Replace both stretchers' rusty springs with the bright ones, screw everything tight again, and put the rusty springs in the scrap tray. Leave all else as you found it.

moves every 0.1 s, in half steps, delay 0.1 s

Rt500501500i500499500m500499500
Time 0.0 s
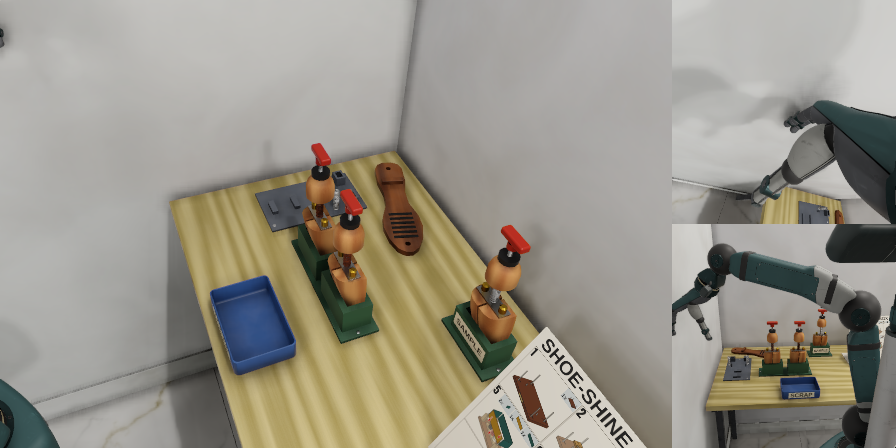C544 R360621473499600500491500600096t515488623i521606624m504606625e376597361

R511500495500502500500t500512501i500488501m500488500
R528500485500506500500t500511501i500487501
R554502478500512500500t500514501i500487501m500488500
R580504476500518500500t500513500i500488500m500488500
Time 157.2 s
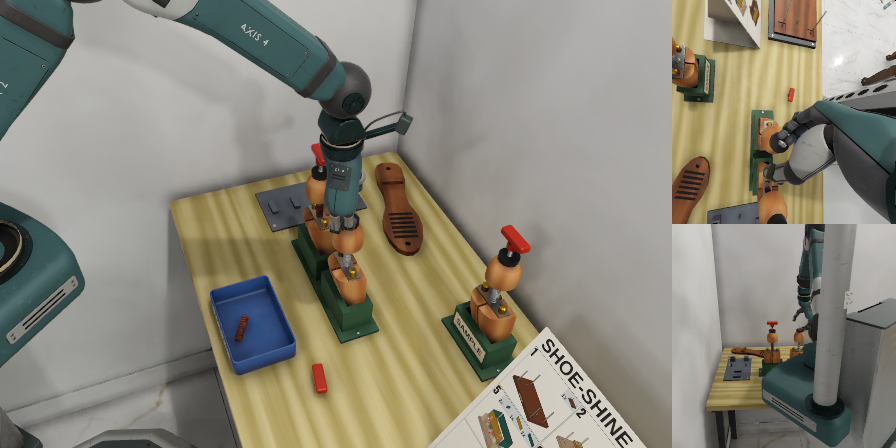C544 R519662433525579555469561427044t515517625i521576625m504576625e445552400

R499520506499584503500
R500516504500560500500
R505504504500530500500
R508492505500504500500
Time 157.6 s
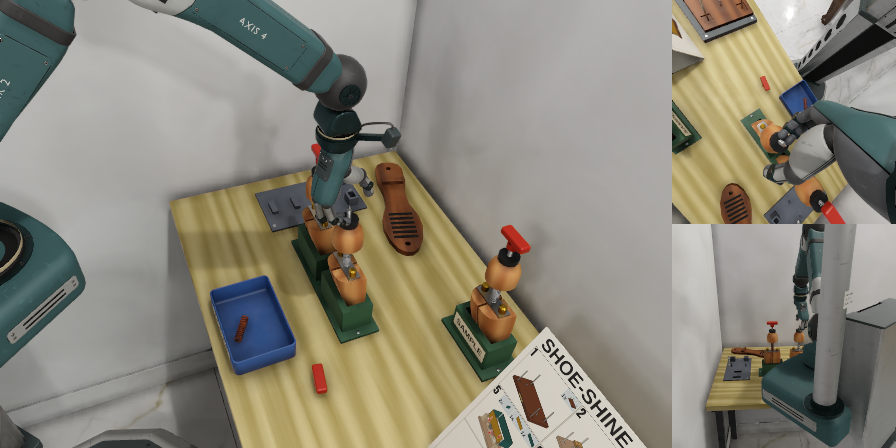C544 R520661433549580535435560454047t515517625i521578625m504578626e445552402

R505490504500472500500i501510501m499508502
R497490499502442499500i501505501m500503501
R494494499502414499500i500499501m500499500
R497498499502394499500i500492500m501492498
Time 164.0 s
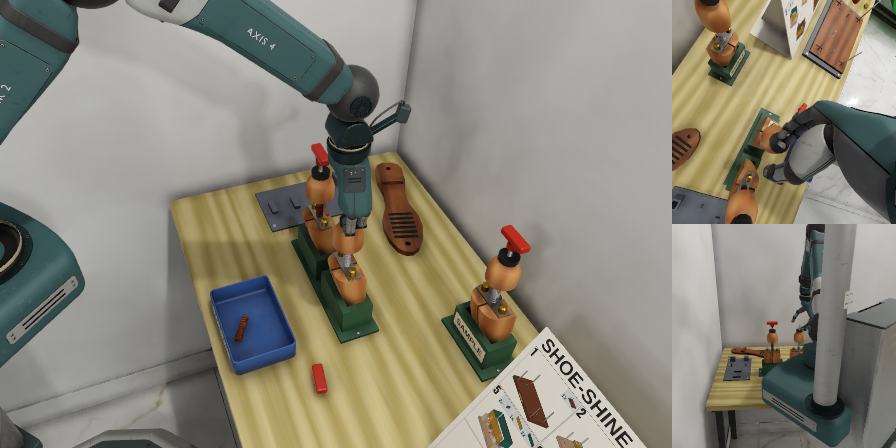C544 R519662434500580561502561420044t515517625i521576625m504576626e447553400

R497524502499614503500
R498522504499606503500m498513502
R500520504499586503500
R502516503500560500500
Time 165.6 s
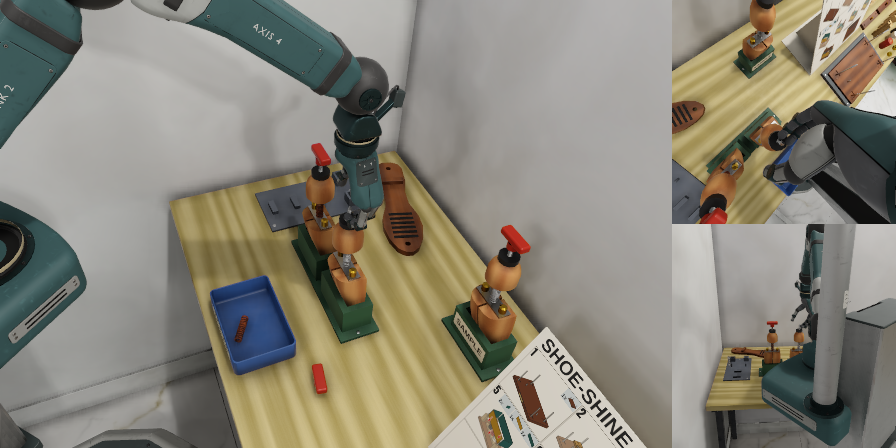C544 R517659434466580550544560433045t515517625i521577626m504577625e447553400

R497500502500384500500
R497502499500384500500
R497502499500384500500
R497502499500386500500
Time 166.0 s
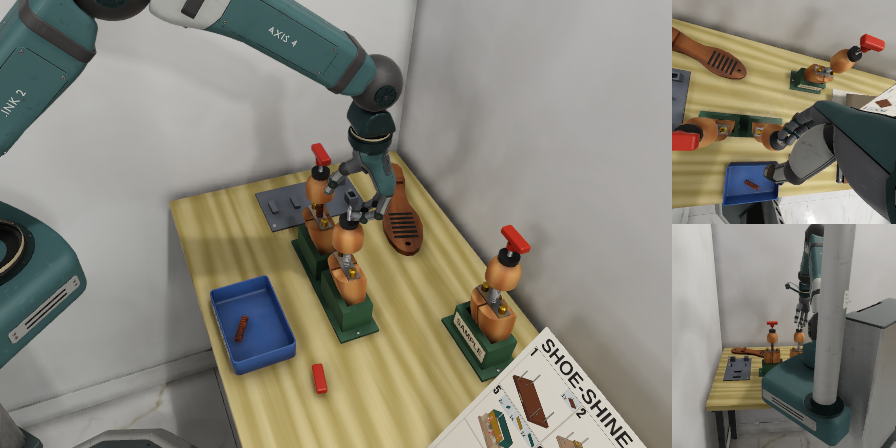C544 R515659433440580507579560490045t515517625i521577626m504577625e450556401

R497500499500386500500
R497500499500384500500
R497502499500384500500
R498502497500384500500
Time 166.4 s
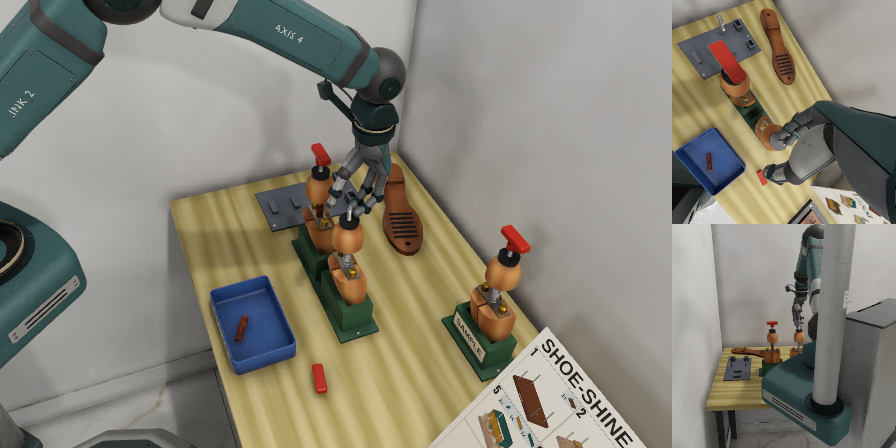C544 R515659431455580460559560554045t515517625i521577626m504577625e452558404

R498502497500384500500
R499500498500386500500
R501500497500384500500
R501502497500384500500
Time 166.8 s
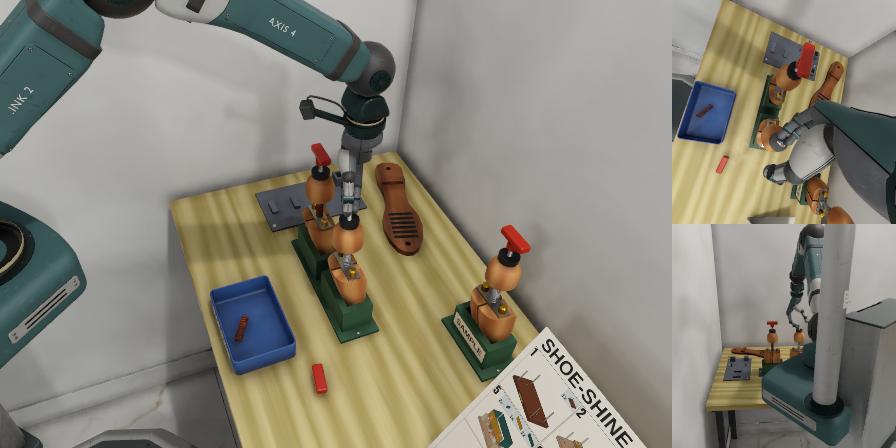C544 R517660430501580440498560580045t515517625i521577626m504577625e450558406

R501500497500384500500
R501500497500386500500
R502502499500386500500
R503500498500386500500
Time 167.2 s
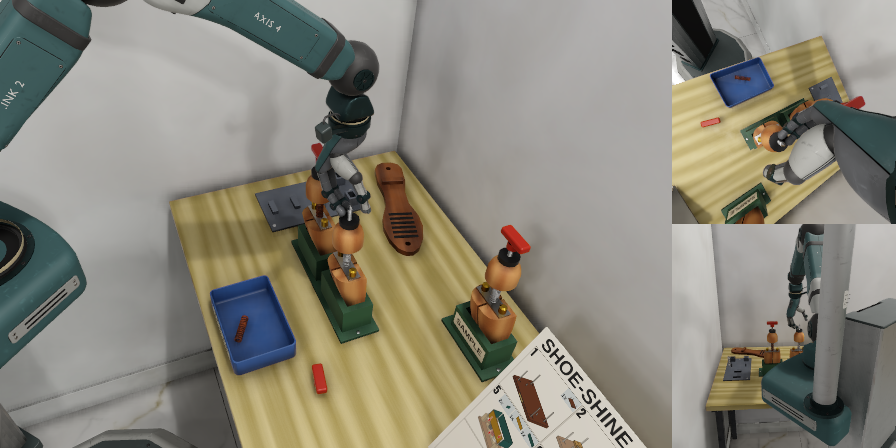C544 R519660430547580462439560551045t515517625i521577626m504577625e447555406

R503500498498390501500
R503500501500400500500
R501502502500424500500
R501500502500448500500
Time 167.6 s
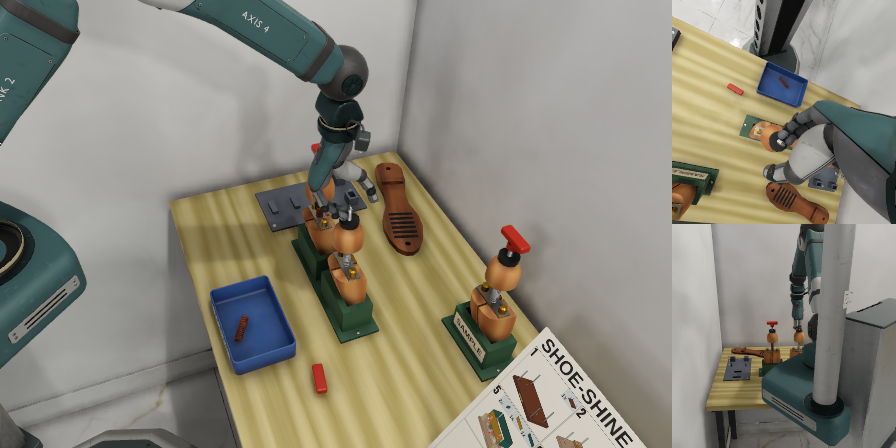C544 R520660432560580505421560494045t515517625i521577626m504577625e444552404

R502500499500472500500
hold
R500500500
hold
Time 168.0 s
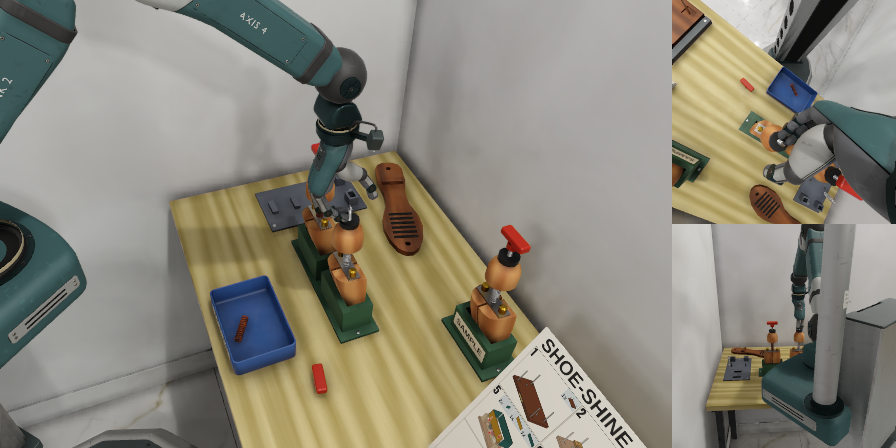C544 R520660432558580515423560480045t515517625i521577626m504577625e444551403

R500502500
R500510500
R500518500
R500520500500502500500
R500522500498508501500
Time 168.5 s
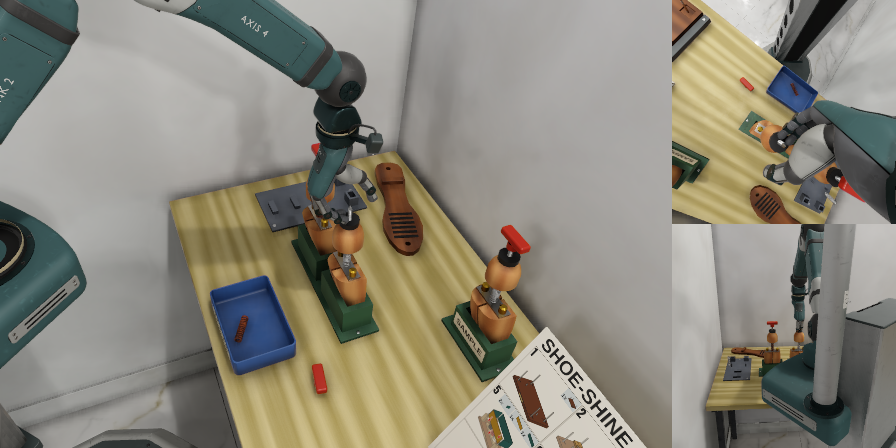C544 R520662432559580515423560480044t515517625i521575626m504576625e445552403

R500520500498530501500i501504500m501503501
R501516502500556500500
R501514502500584500500i501509501m500508503
R500514500500604500500i500511502m500510504
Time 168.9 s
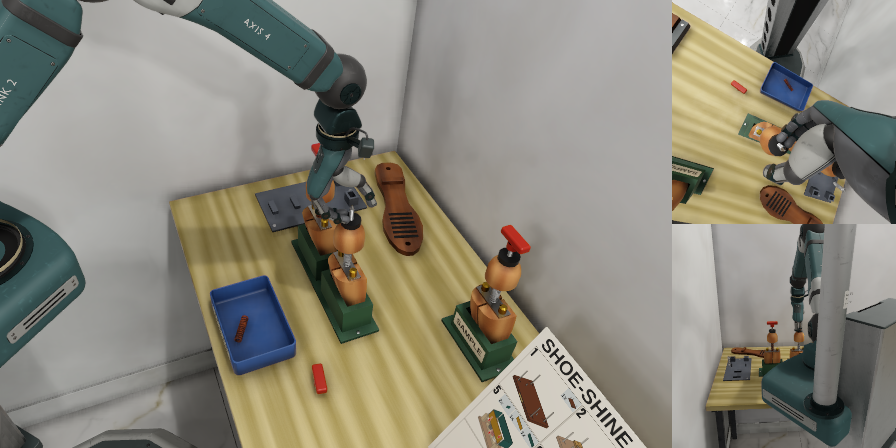C544 R520663432560580502420560497038t515517625i521569624m505570623e446553405

R501514502500614500500i500512502m500511504
R501514502500618500500i500513502m499512504
R501514502500620500500i500514501m499513504
R502516499500620500500i501515501m499513504
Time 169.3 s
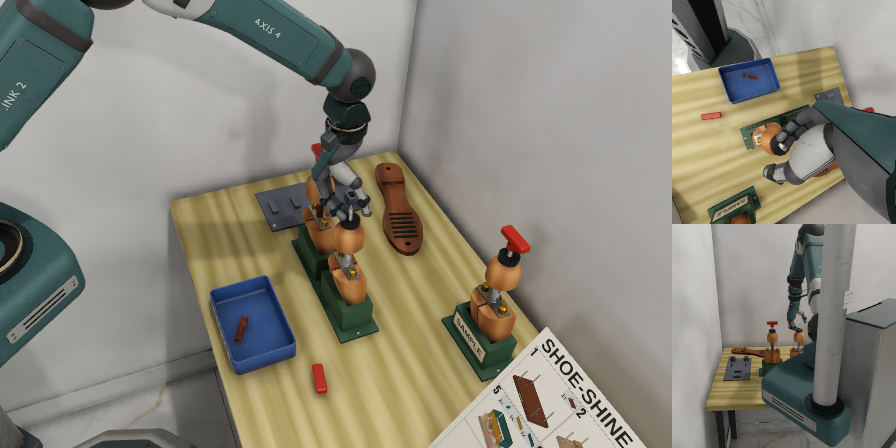C544 R518663430543580458443560556039t515517625i521571625m505571624e448556407

R502516499500620500500i501516501m499514504
R502518499500620500500i501516501m499514503
R502518499498622501500i501516501m499515503
R501520497499620503500
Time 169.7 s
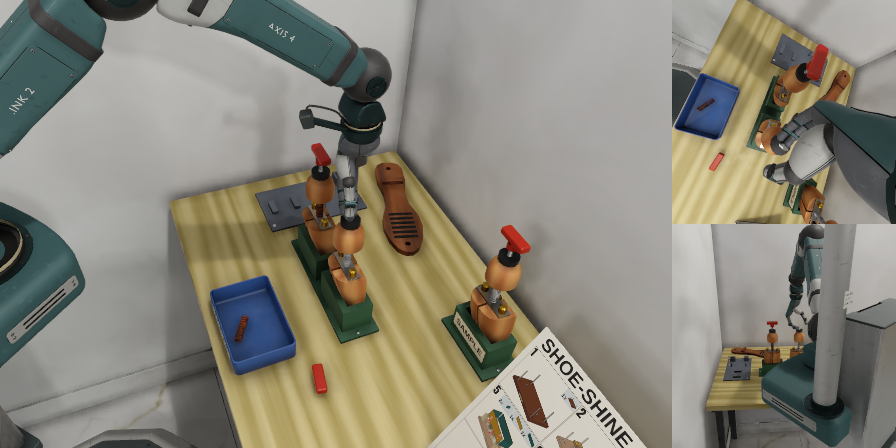C544 R517662430496580440507560580041t515517625i521572625m505573625e451559407

R502520496499620503500i501516501m498515503
R501520497499620503500i501517501
R500522496499622503500m498515503
R500522496499620503500i501517500m497515503
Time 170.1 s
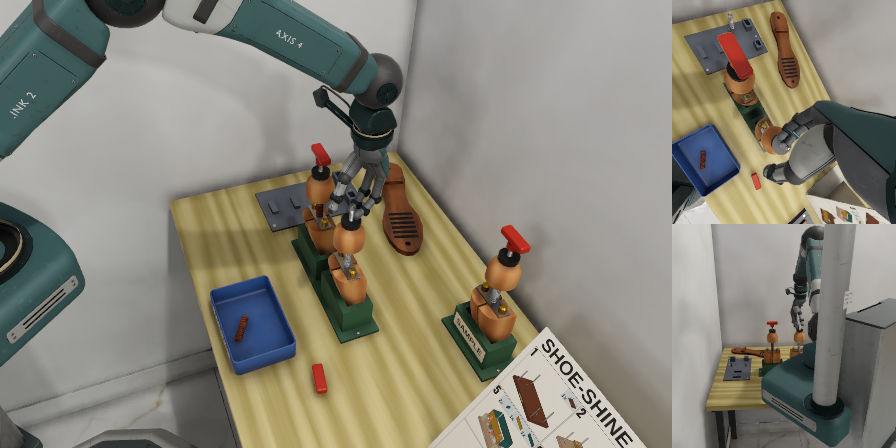C544 R516662432452581466566559546042t515517625i521574625m505575625e453560404

R500522496500620504500i501518500
R499522494499622506500
R497522495500622507500i501518500
R495522496499620506500
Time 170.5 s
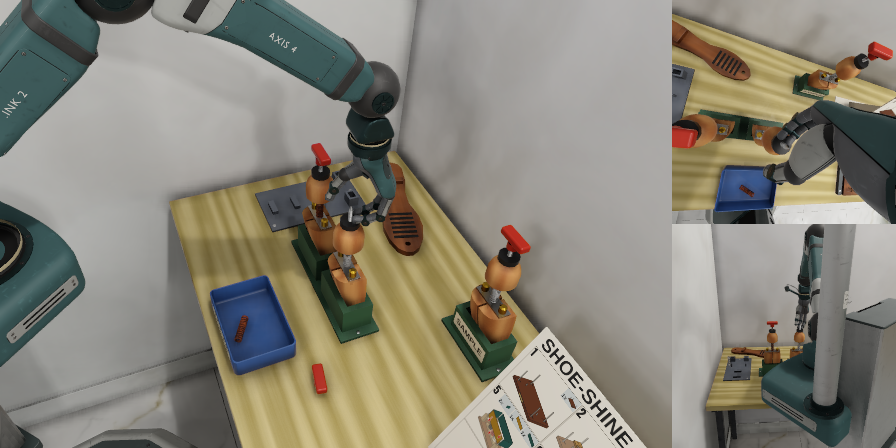C544 R516662434444581516578559480043t515517625i521575625m505575625e451557401

R494524494499620506500m497515503
R492524495500618507500
R492524498500608507500i500518500
R490522499500592507500m496515503
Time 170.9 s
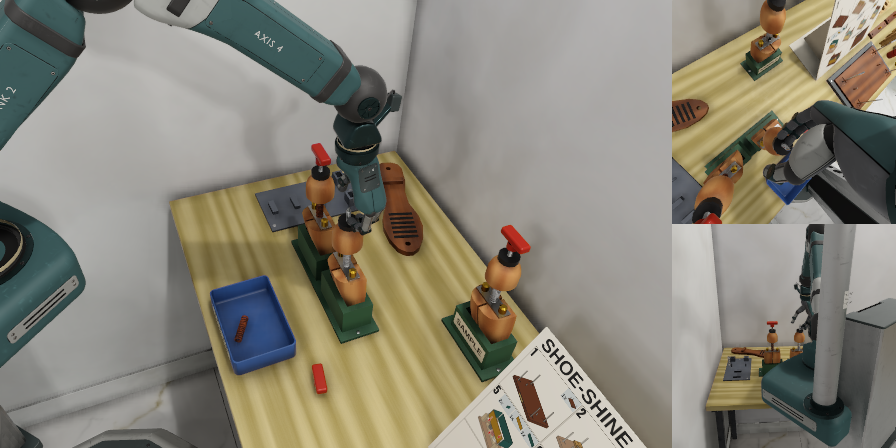C544 R518662434476580555536560428044t515517625i521575625m505576625e448554400

R490514504499562506500i500519500
R490504506499532506500
R490494504499514506500i500516500
R493490497i500512500m498509501
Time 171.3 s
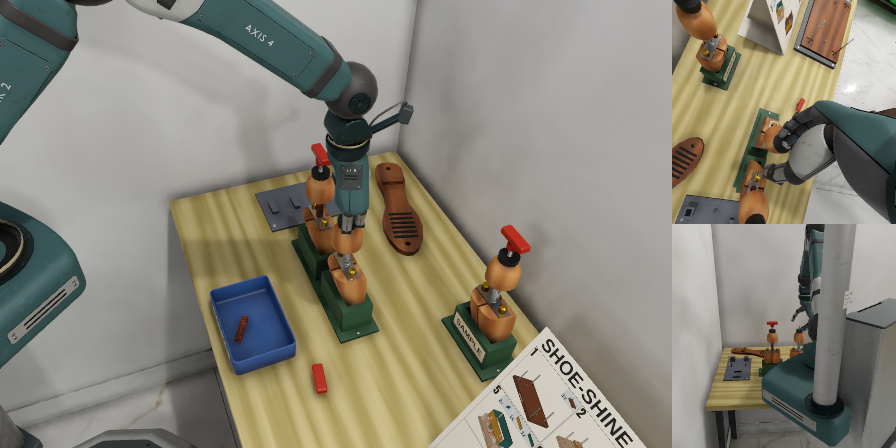C544 R519661435503580561499561420049t515517625i522581626m503581627e446552400

R498492497i500507500m499504500
Ri499500500m500498499
Ri499488500m503490498
Ri500485500m503489498
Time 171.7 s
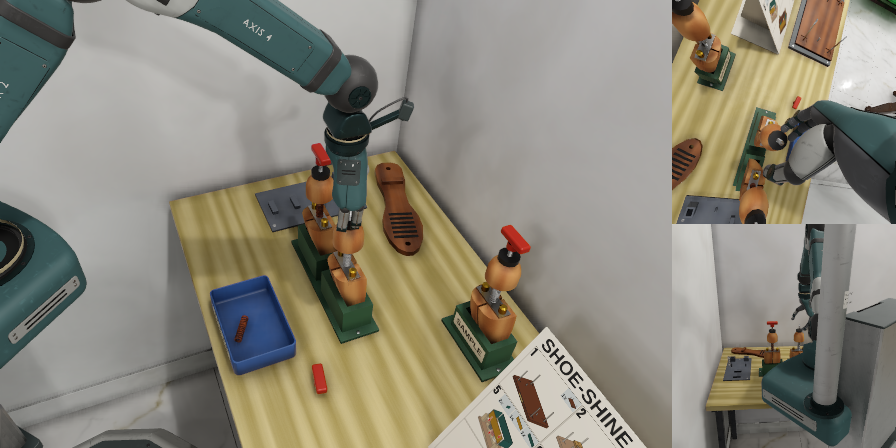C544 R518659434503580560496560420058t515517625i521592626m501588628e445551400

Rm502491499
R499500498m501495499
R499500498502498499500t500498500i500500499m500500499
R501500497501482494500
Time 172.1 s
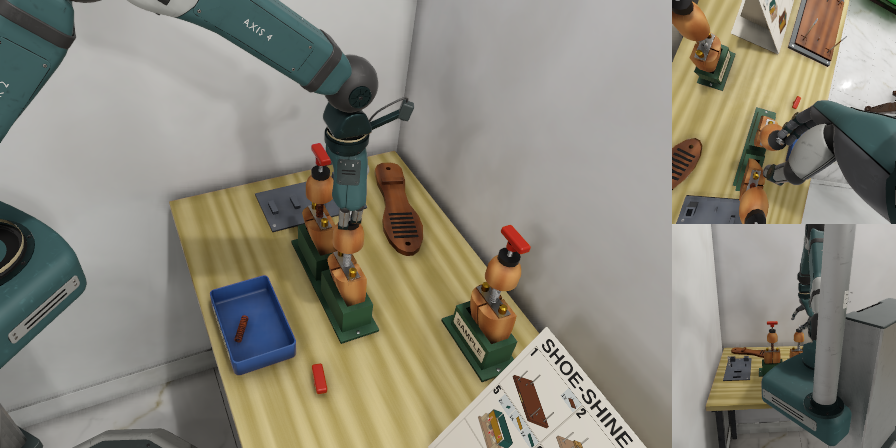C544 R518659434503580560496560420045t515517625i521577626m504577626e445551400

R502498496503462489500i500501500m500502500
R504498495503436482500
R502498496500416474500
R503500498496404467500
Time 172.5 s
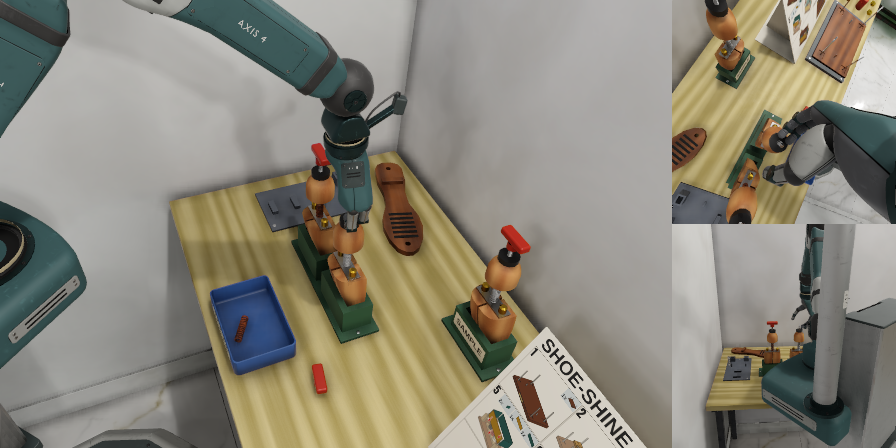C544 R518659434492579561522561424048t515515625i521578625m504578625e444550398

R503504501490400466500
R502506503485400465500
R499506506481400462500
R496506505475402459500
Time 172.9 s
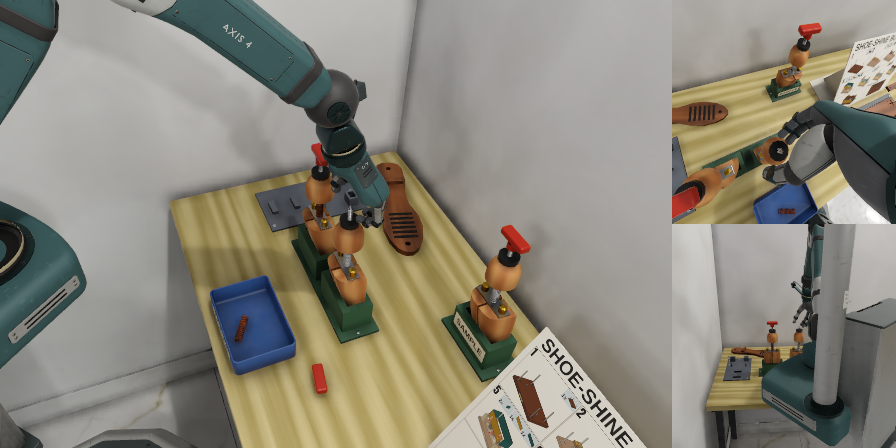C544 R518660433474587542580544460048t515515625i521578626m504578625e441547397

R493506504472404459500
R492508505466406457500
R490512506464410457500
R490520506465420458500
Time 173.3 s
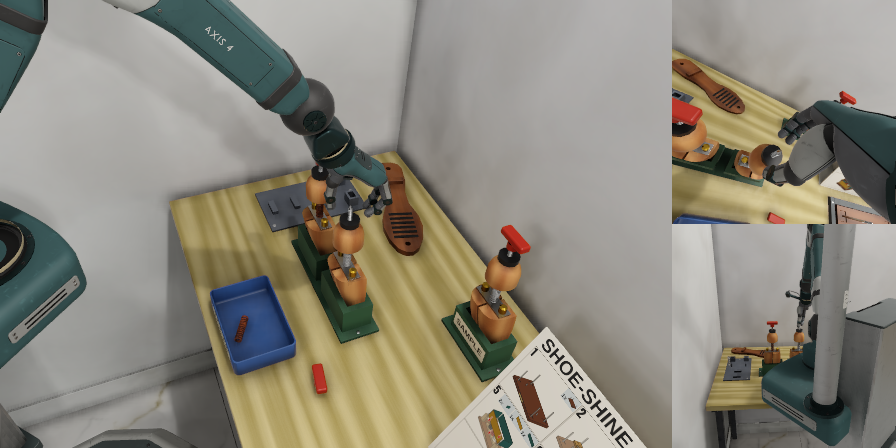C544 R518661432485599506597513521048t515515625i521578626m504578625e438545397

R490528504469436465500
R494534501480462479500
R498536501492484491500
R500524500
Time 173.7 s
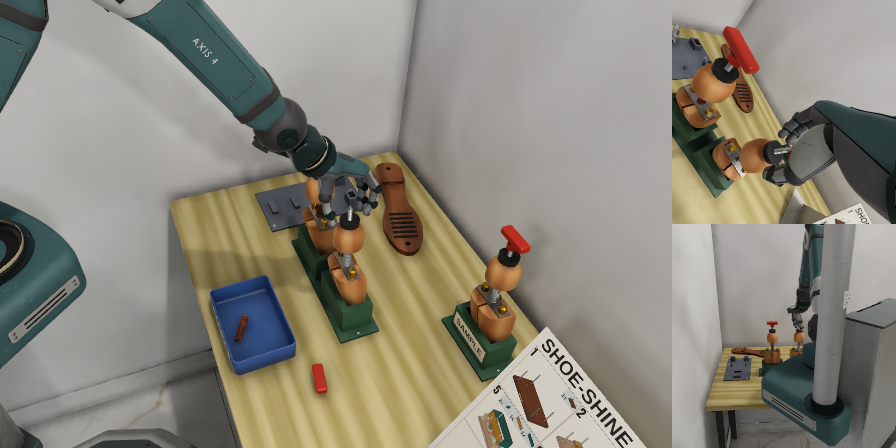C544 R517667432513598483579500562048t515515625i521578626m504578625e438546399

hold
hold
hold
Rt501507500i500494500m500494500
